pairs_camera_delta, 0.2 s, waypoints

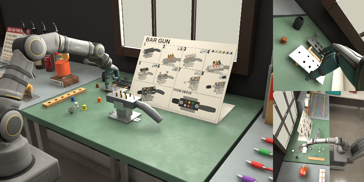R -113 -36 1345, 5 93 37, 62 -32 72, 51, tips 13 -4 105, 13 83 106, 6 37 62. Base. Camera 1284, -5 -93 -37

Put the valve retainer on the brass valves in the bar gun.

position x=+0 y=+8 z=+4 grip=-3 thumb thumb_x=+0 thumb_y=+3 thumb_z=+0 index index_x=+0 index_y=-3 index_z=+0 middle middle_x=+0 middle_y=+0 middle_z=+0 | base forward=+0 left=+0 turn_left=+0.0
